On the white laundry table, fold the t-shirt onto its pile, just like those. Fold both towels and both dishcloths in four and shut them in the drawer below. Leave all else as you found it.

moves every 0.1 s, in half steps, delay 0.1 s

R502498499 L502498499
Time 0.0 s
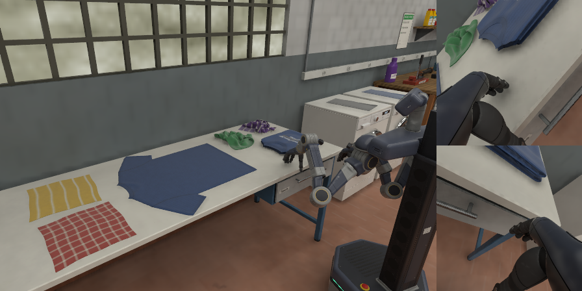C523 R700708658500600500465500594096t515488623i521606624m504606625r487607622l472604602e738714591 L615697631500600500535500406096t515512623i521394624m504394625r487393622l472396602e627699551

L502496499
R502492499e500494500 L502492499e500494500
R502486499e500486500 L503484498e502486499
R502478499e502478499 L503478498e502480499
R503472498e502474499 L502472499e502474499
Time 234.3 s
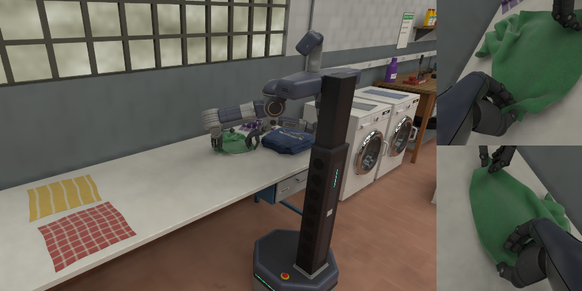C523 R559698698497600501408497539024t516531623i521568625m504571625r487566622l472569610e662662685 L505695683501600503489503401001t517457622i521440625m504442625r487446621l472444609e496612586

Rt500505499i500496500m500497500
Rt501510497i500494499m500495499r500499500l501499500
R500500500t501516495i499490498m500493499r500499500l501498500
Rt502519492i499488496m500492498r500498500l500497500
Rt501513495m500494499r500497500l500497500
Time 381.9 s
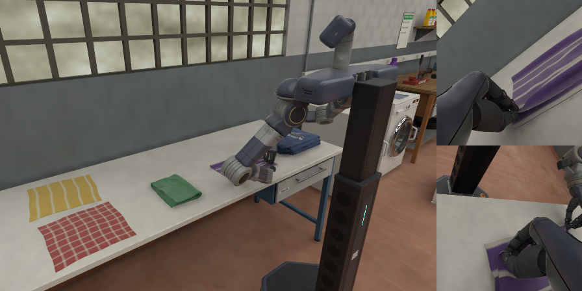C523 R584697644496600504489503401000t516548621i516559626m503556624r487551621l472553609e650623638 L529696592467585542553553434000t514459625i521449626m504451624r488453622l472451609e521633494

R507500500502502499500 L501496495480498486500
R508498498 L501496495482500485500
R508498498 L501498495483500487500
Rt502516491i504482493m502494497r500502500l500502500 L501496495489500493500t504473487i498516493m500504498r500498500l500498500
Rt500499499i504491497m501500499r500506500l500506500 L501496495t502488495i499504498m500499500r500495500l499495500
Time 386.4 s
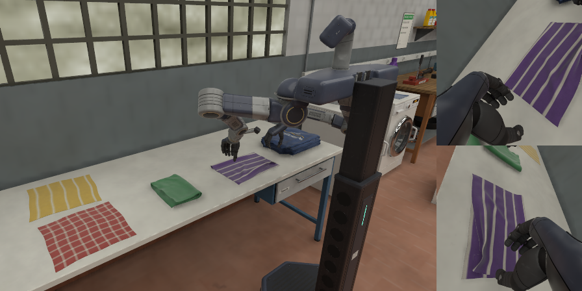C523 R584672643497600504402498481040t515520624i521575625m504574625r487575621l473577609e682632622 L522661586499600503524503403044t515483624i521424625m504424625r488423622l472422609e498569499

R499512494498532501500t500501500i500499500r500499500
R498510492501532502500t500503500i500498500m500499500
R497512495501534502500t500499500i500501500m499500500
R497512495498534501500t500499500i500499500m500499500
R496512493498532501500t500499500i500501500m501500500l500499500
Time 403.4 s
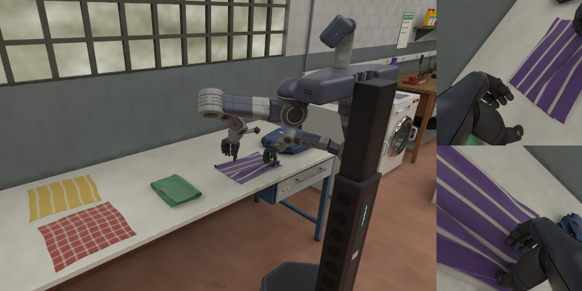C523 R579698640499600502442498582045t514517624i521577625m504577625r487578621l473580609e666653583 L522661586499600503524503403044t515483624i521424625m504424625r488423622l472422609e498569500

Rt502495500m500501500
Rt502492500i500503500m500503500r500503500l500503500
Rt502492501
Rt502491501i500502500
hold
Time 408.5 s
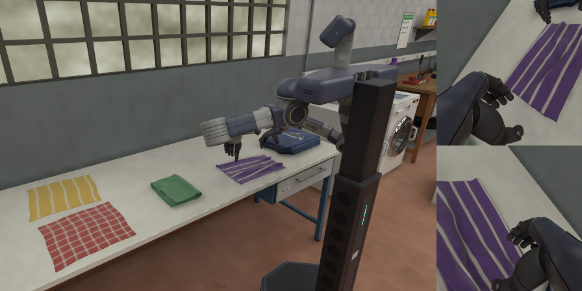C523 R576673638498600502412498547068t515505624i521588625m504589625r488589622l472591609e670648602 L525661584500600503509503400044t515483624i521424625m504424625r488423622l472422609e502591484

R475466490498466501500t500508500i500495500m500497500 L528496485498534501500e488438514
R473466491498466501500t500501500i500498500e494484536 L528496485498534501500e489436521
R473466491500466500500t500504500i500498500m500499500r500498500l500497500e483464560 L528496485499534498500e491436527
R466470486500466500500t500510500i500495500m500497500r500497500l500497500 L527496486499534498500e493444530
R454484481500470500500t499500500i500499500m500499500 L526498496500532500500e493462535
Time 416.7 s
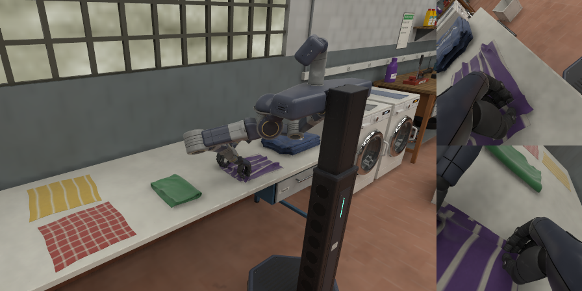C523 R515698633498600499416497446002t517545619i521560623m504564623r488565622l472567609e613647642 L538698597502600502416503446002t517455618i521439623m504437624r488435622l472434610e481616523

R507502503t499495503r500496500l500496500 L505502501t499505503i500502501r500504500
R508502505t499495502r500497500l500497500 L505502501m500501501l500503500
Rt499498501i500498500m500498500r500497500l500497500 L505500501t500500501i500501500m500501500r500502500
R507502503 L505500501t500495499i500503500m500503500r500502500l500502500
R508502502t500501500i500498500r500498500 L505502501t501493498i500504499m500504499r500503500l500502500
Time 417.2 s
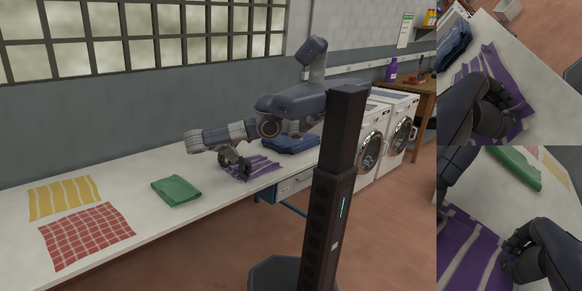C523 R516698633498600499416497446005t516540622i520559624m504561624r488559622l472560609e614647642 L539698598502600501416503446006t516460622i521441624m504438624r488440622l472439610e481616524

R508504502t501508498i500495499m500497500l500499500 L505502501t501489496i500506498m500505499
R507504503t501512495i500493497m500496499r500498500l500499500 L507502503t501486495i499508498m501505499l500502500
R507504503t502518492i500489496m500493498l500498500 L507502503t502484493i499509497m501505499r500502499
R508504505t502521490i500487495m500492497r500498500 L505502501t502480491i499512496m500506498l500502500e499496510
R508504505t503523488i499485494m501491497 L505502501t503477489i500514495m500507498r500503500l500502500
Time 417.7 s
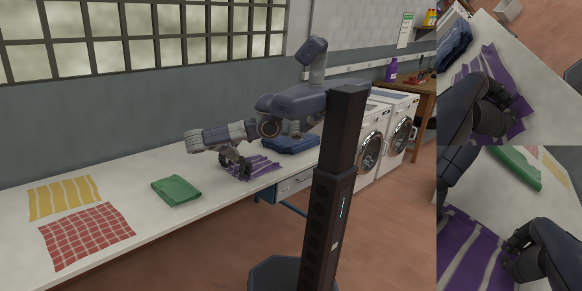C523 R517698634497600499416497446002t516542621i521558624m504560624r488557622l472558609e615647642 L540698599503600502416503446001t516458622i520442624m504442624r487443622l472441610e481616525

R507504503t503524488l500499500 L505502501t503476488i500515494m500507497
R508504502i499484494m501491497r500499500 L508502502t503475487i499516494m501508497r500503500l500502500
R509504504t503524488l500499500 Lt503474487i499517494
Rt503524487i500483493r500498500l500498500
Rt502525487i499482493m500490496 Lt503473486i499518493m500508496r500502499l500501500
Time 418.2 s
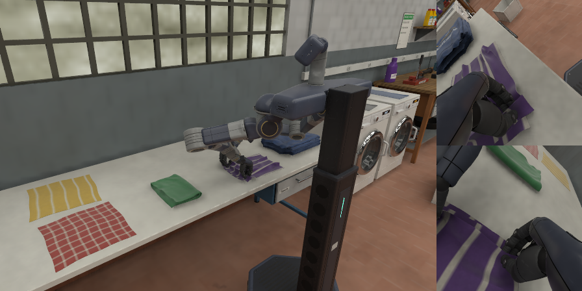C523 R518698635497600499416497446000t517543621i521558625m505559625r488555622l472557609e616647643 L541698599502600502416503446000t517458622i522442625m505443625r487445622l472444610e481615526

Rt502525487 Lm500509496r500503499l500502500
hold
Rr500499500l500499500
Rt502526487i497482493 Lt503472486i499519492
hold
Rt502526486m500490496 Lm500509496
Ri500481492r500499500l500499500 L503504498t501472485
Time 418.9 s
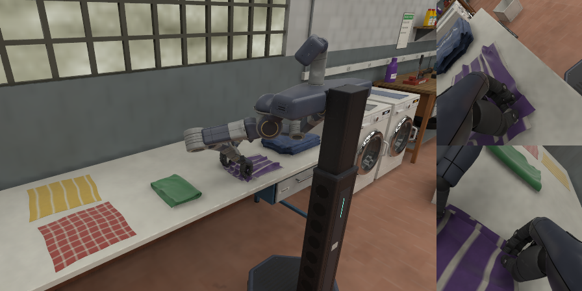C523 R518698635497600498416497446000t516543622i519558625m504558624r488553622l472554609e616647643 L541698599502600502416503446000t518458622i526443625m504443625r487447622l472446610e481615526

hold
Rt504526486 L503502498t501471485r501502500l501501500
R505500504 L504498500498502501500
R508492505500500500500 L507490500498502504500m501510496
R508488505 L508484502496500505500
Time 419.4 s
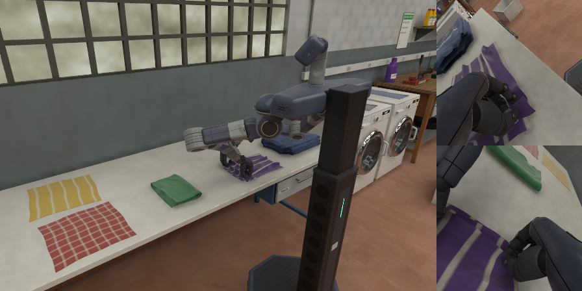C523 R518698635498600498416497446000t515543622i516558625m503557624r488552622l472554609e616647643 L541698599502600501416502446000t518458623i527444625m504443625r487447622l473447610e481615527

R508482505 L510482501496500505500r500502499
R508480505 L511482503499500505500
R508482505498500501500t504527486 L509482504499500505500
R510480505498500504500e511494510 L514480503496500505500
R515478510499500505500 L516478507496500505500
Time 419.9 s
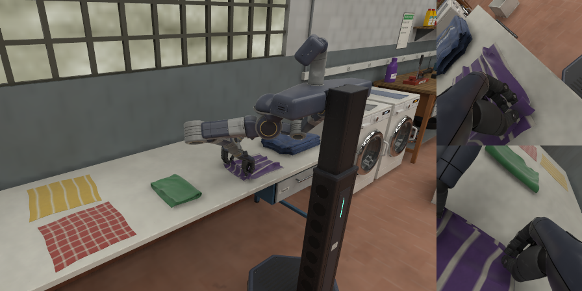C523 R520694636497600498416497446000t515543622i516558625m503557624r488552622l472554609e618647644 L542694600497600499416497447000t518458623i527444625m504444625r487448622l473447610e480609532

R516476511497500507500i504480492r500499500 L520478509496500505500e501474532
R518476510496500505500 L521478508496500505500e502472534
R518476510496500505500m501490496 L519478507497500507500e506474536
R517478508498500504500l501499500 L515478510499500505500i493517493m500510495e506478529
R511486503499500503500r500499500e508500502 L510486505r500501500e503486517
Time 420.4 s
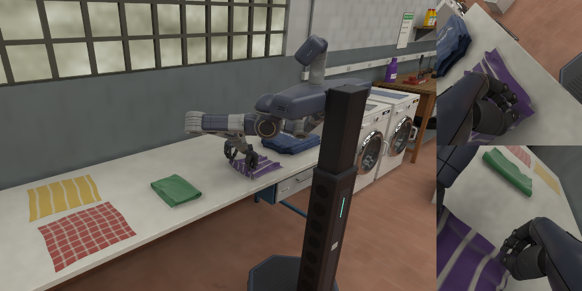C523 R524688639492600495416491446000t519544622i524558626m503555624r488551622l472554609e623647645 L546688603492600495416491447000t518458623i527444625m504444625r487448622l473447610e481601542

R504496500t500527485i495479491m501492496 L504496500t502470484i493518492l500501500e501496506
Rl500499500 Li495519492r500501500e500502500
Li498521491
Lt505471485
hold
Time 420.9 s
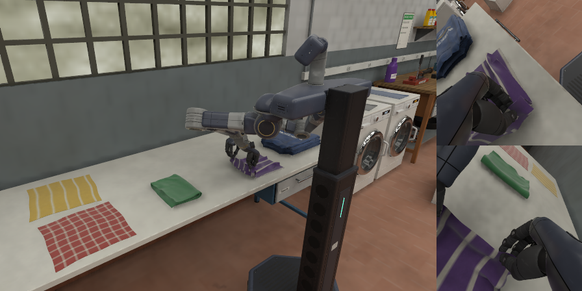C523 R525686639491599495416490446000t520544622i526557626m504555624r488550622l473552609e625647645 L548686604491599495416490447000t515457622i518442626m503445625r487449622l473448610e481599544

hold
Lm501510496r500501500
hold
R505496501498500501500 L505496501498500501500
R516488507498500504500 L516488507498500504500
R524480513497500507500 L524480513497500507500
R529476517497500507500 L529476517497500507500
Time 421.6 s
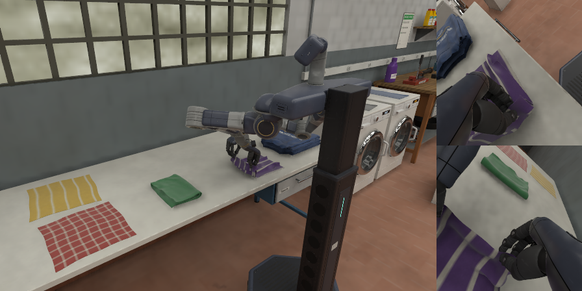C523 R527685640489599493416488446000t520544622i526557626m504555624r488550622l473552609e626648645 L549684605490599493416488447000t515457623i518442626m503445625r487450622l473448610e482598546

R529476517496500505500 L529476517497500507500
R528478516494500506500 L527478514495500508500
R525478515495500508500 L527478514497500507500
R525484515496500505500 L528484516496500505500
R527490514498500504500 L528490516496500505500e523488542
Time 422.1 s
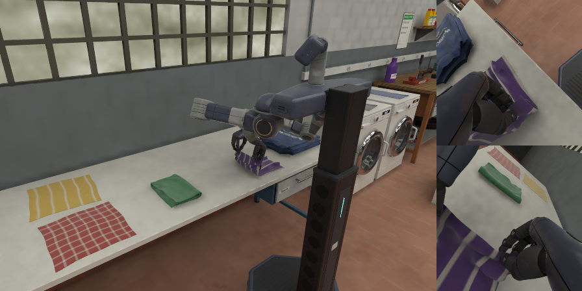C523 R534679645483598489417480447000t520544622i526557626m504555624r488550622l473552609e633649644 L557678609483598490417481448000t515457623i518442626m503445625r487450622l473448610e486592557

R528492516498500504500 L525492515499500505500
R527492517496500505500 L525492515499500505500
R527492514496500505500 L527492514496500505500
R527494514496500505500 L527494514496500505500
R525500515499500505500 L527500514499500505500l500501500
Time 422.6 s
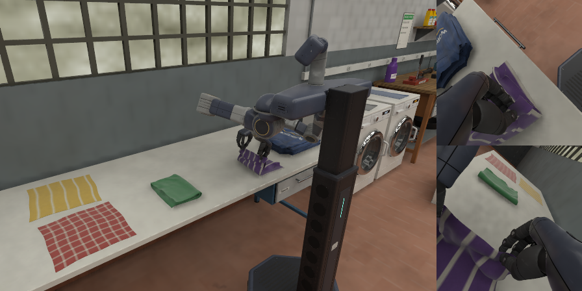C523 R541676650479597486418475448000t520544622i526557626m504555624r488550622l473552609e639651643 L564676614479597486418475448000t515457623i518442626m503445625r487450622l473448610e493589568

R525506515499500505500 L528504516499500505500e529498536
R527506514496500505500m501491496 L527506514496500505500e532500537
R528506516496500505500 L525506515496500505500
R525506515498500504500 L525508515498500504500
R524508513498500504500e515502498 L526510512499500505500
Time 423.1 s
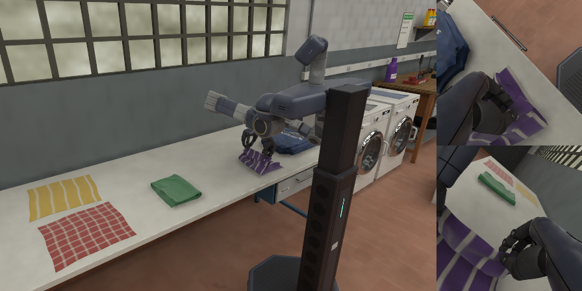C523 R548678654474595483420469449000t520544622i526557626m504554625r488550622l473552609e644654639 L571678619474595483419469449000t515457623i518442626m503445625r487450622l473449610e501589578

R523512512498500504500 L522512510499500505500
R521514511496500505500 L521514511498500504500
R519516512496500505500 L521516511498500504500
R518516510498500504500 L520516509497500507500
R520516509498500504500 L520516509e533506524
